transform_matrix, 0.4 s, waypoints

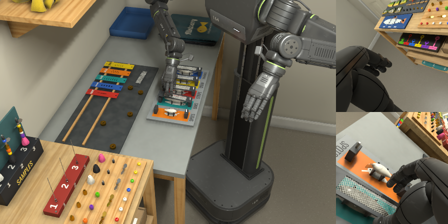R 286 -146 903, 0 4 -100, 83 56 2, 47, tips 12 9 105, 20 69 105, 5 69 105, -9 35 55, -18 34 48. L 381 390 1221, 0 0 -100, -99 -17 0, 81, tips 13 10 103, 18 -89 104, 3 -90 105, -11 -90 102, -24 -88 86. Base. Camera 1077 912 1963, -43 -60 -67, -80 60 -2
right matrix: -0.561 0.828 0.000 0.286 0.827 0.561 0.035 -0.146 0.029 0.020 -0.999 0.903; gripper: 0.047; thumb: 0.012 0.009 0.105; index: 0.020 0.069 0.105; middle: 0.005 0.069 0.105; ring: -0.009 0.035 0.055; little: -0.018 0.034 0.048
left matrix: 0.171 -0.985 -0.002 0.381 -0.985 -0.171 0.002 0.390 -0.002 0.002 -1.000 1.221; gripper: 0.081; thumb: 0.013 0.010 0.103; index: 0.018 -0.089 0.104; middle: 0.003 -0.090 0.105; ring: -0.011 -0.090 0.102; little: -0.024 -0.088 0.086
base: 0.000 0.000 0.000

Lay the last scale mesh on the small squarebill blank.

right matrix: -0.152 0.988 0.017 0.310 0.988 0.152 0.016 -0.225 0.013 0.019 -1.000 0.915; thumb: 0.012 0.010 0.105; index: 0.020 0.068 0.105; ring: -0.009 0.034 0.056; little: -0.018 0.034 0.049
left matrix: 0.171 -0.985 -0.001 0.381 -0.985 -0.171 0.004 0.389 -0.004 0.000 -1.000 1.221
